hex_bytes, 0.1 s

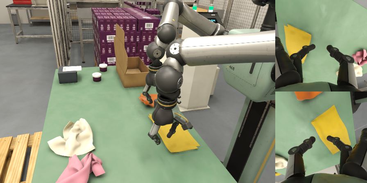R 106 476 789, 10 100 -2, 99 -10 -14, 32, tips 0 -25 145, 23 102 129, 0 24 146, -23 101 130. L 110 467 531, 6 99 10, -83 10 -55, 32, tips 0 25 145, 23 -103 129, 0 -24 146, -23 -101 131. Base. Camera 587, 2 48 88, 100 -4 0

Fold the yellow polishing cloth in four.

7DF8437FD8287F58D5C078008008008008008008008008008008008008048847C77B67C675BC07800800800800800800800800800800800800800800800
